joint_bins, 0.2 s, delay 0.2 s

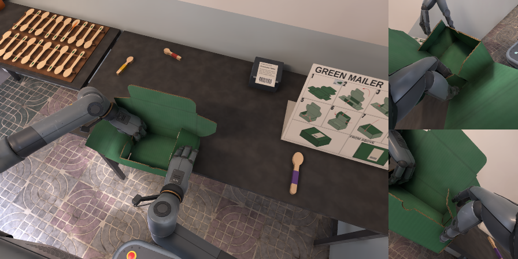R joints 18 45 -74 123 -40 -76 92, 473 -54 872, 49 1 -87, 87 2 49, 84, tips 17 -1 125, 28 99 126, 6 98 125, -17 96 121. L joints 23 47 -33 101 83 -65 -64, 544 155 808, 11 -6 -99, 3 100 -6, 0, tips 17 -38 123, 24 -53 124, 6 -51 124, -13 -50 120. Torso joints 668. Base. Camera 210 -183 1659, 45 15 -88, 32 -95 0

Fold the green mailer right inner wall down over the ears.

127 130 127 128 122 132 131 116 128 123 128 128 130 127 128 127 128 128 125 128 127 129 128 129 128 128 128 0 128 128 128 128 128 128 128 128 128 128 128 128 128 128 128 128
